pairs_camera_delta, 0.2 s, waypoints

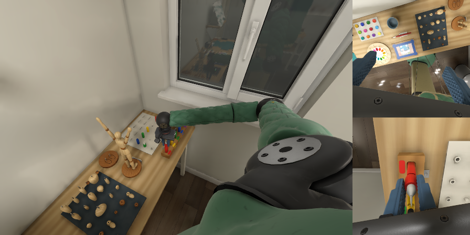R -63 164 917, 0 72 69, -98 -15 15, 19. L -547 -23 166, 0 72 69, 80 -41 43, 110. Base. Head -37 43. Camera 1651, 0 -72 -69

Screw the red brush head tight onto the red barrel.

R: position x=+0 y=+1 z=+1 rotation rx=-0.2 ry=+21.7 rz=+20.7 grip=-3 | L: position x=+0 y=+0 z=+0 | base forward=+0 left=+0 turn_left=+0.0 | head pan=+0.3 tilt=-0.2
